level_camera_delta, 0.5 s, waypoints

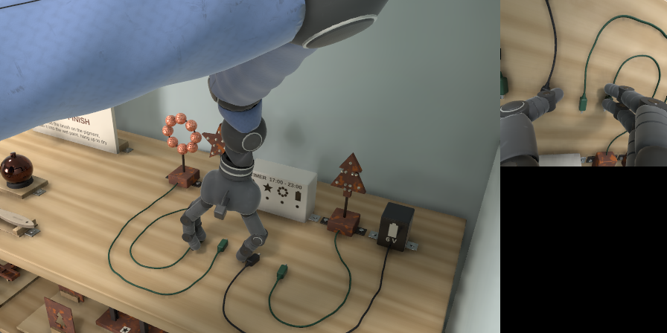R -51 617 778, -17 98 8, -94 -19 28, 70, tips 0 -47 175, 15 45 177, -15 45 177. Base. Camera 646, 1 49 87, 100 -1 0

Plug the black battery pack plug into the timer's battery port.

R515492494497509495470t500515484i500483483m500483483 B500499500
